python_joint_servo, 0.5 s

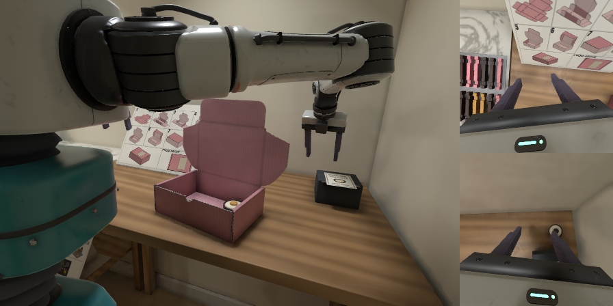R joints 109 67 -117 67 89 -58 24, 590 -599 116, 43 -18 -88, -39 -92 0, 81. L joints 118 32 -113 92 100 -74 58, 554 162 181, 27 1 -96, 2 -100 0, 80. Torso joints 372. Base. Camera -225 -369 301, 96 12 -24, 13 -99 4
right.servo_j([1.901, 1.178, -2.041, 1.178, 1.554, -1.018, 0.427])
right.gripper.move(0.081)
left.servo_j([2.067, 0.562, -1.968, 1.614, 1.748, -1.295, 1.011])
left.gripper.move(0.080)
torso.move(0.372)
base.move(0.000, 0.000, 0.000)

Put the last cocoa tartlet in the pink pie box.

right.servo_j([1.659, 1.119, -1.957, 0.806, 1.777, -0.888, 0.074])
left.servo_j([2.068, 0.564, -1.968, 1.615, 1.748, -1.295, 1.011])
